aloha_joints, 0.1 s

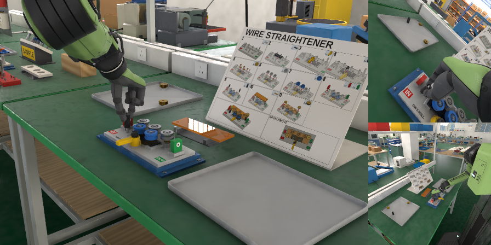R joints -40 36 120 -50 50, 276 -320 72, -2 0 -100, 94 -33 -2, 4, tips 15 33 124, 16 58 125, 7 45 63, -10 43 56. Torso joints 851. Base. Camera -648 -693 423, 91 22 -35, 24 -97 1
[-0.692, 0.621, 2.094, -0.871, 0.870, 0.04, 0.015, 0.033, 0.124, 0.016, 0.058, 0.125, 0.007, 0.045, 0.063, -0.010, 0.043, 0.056, 0.851, 0.000, 0.000, 0.000]

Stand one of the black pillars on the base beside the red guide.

[-0.686, 0.607, 2.071, -0.849, 0.849, 0.00, 0.016, 0.044, 0.121, 0.017, 0.048, 0.122, 0.007, 0.045, 0.063, -0.010, 0.043, 0.055, 0.851, 0.000, 0.000, 0.000]
